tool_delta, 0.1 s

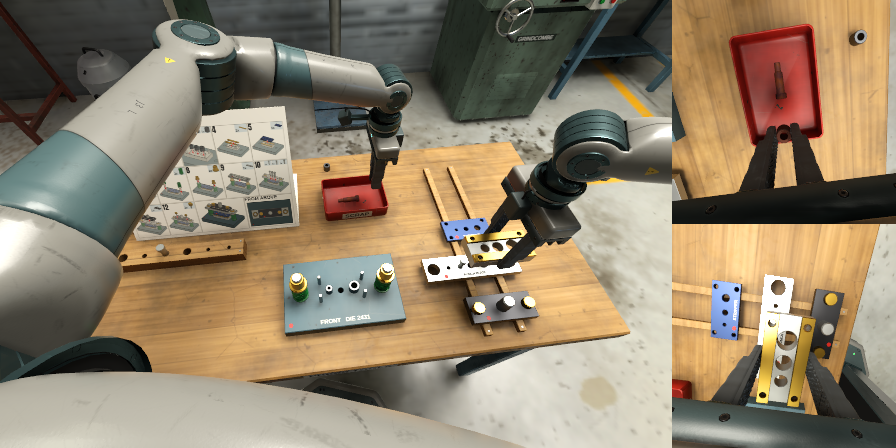R 318 527 295, 0 100 0, 12 0 -99, 58. L 101 603 540, 0 100 0, -13 0 99, 19. Base. Head 12 56. Camera 687, 0 83 56, 100 0 0

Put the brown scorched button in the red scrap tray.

R500500497500500500490 L503501515500500500482 B500500500
